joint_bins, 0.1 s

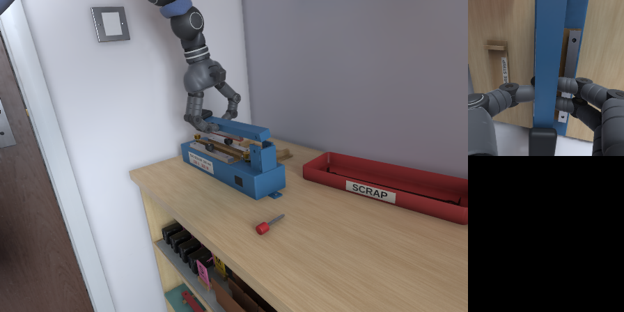R joints 128 9 -114 106 -66 20 8, 719 92 131, 20 -2 -98, -98 5 -20, 23, tips 0 -24 158, 15 21 160, -15 21 160. Torso joints 456. Camera 263 -570 339, 56 75 -35, 77 -62 -10

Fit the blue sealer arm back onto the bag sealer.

127 129 128 129 129 126 129 14 128 128 128 128 128 128 128 128 128 128
